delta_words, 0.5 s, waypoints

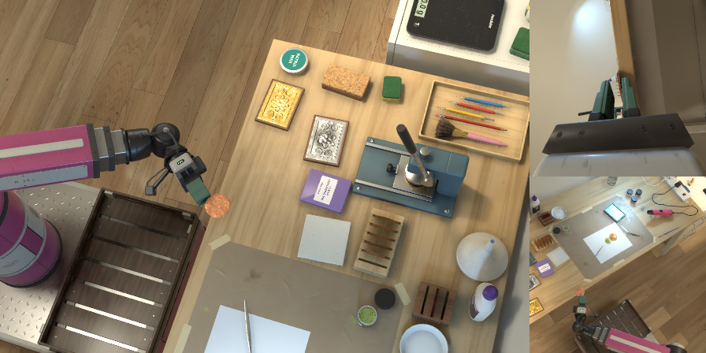R -293 1683 621, 54 -1 -84, 0 100 -1, 16. Camera 1685, -8 93 37, 100 8 0

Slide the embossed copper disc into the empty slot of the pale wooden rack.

R right 8 near 12 tipaway 0
